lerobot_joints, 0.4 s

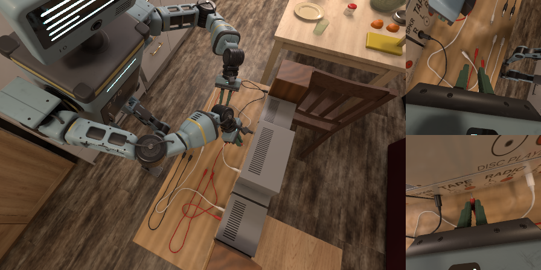R joints 101 -6 -92 59 48 -71 72, 632 76 47, 49 -1 -87, 1 -100 1, 10. L joints 96 60 -77 109 97 -64 -38, 492 213 116, 8 -50 -86, -99 -15 -1, 22. Torso joints 399. Base. Camera 641 -306 844, -21 39 -90, 90 43 -2
{"right_j1.pos": 101.5, "right_j2.pos": -5.8, "right_j3.pos": -92.0, "right_j4.pos": 59.1, "right_j5.pos": 48.0, "right_j6.pos": -71.4, "right_j7.pos": 72.4, "right_grip.pos": 9, "left_j1.pos": 96.3, "left_j2.pos": 59.8, "left_j3.pos": -76.6, "left_j4.pos": 108.7, "left_j5.pos": 96.5, "left_j6.pos": -63.7, "left_j7.pos": -38.4, "left_grip.pos": 20, "t1.pos": 399.1, "forward.pos": 0.0, "left.pos": 0.0, "turn_left.pos": 0.0}

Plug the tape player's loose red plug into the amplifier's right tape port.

{"right_j1.pos": 101.3, "right_j2.pos": -7.1, "right_j3.pos": -91.4, "right_j4.pos": 54.8, "right_j5.pos": 48.4, "right_j6.pos": -69.5, "right_j7.pos": 69.8, "right_grip.pos": 0, "left_j1.pos": 96.3, "left_j2.pos": 59.8, "left_j3.pos": -76.6, "left_j4.pos": 108.7, "left_j5.pos": 96.5, "left_j6.pos": -63.7, "left_j7.pos": -38.4, "left_grip.pos": 20, "t1.pos": 399.2, "forward.pos": 0.2, "left.pos": 0.0, "turn_left.pos": 0.0}
